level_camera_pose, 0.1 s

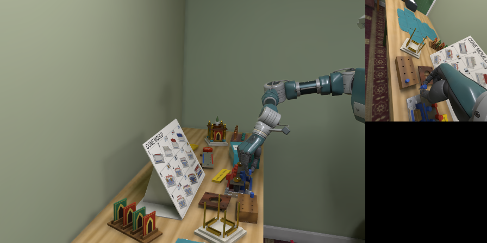R 276 483 1215, 1 100 0, -82 1 -57, 2, tips 15 35 124, 16 59 125, 7 44 64, -10 41 58, -22 41 52. Base. Camera 617, 1 24 97, 100 -3 0
R569621554501600500418501443002t500500500i500500500m500500500r500500500l500500500 B500500500

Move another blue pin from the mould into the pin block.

R569621541500600500417500444000t501506499i501495498
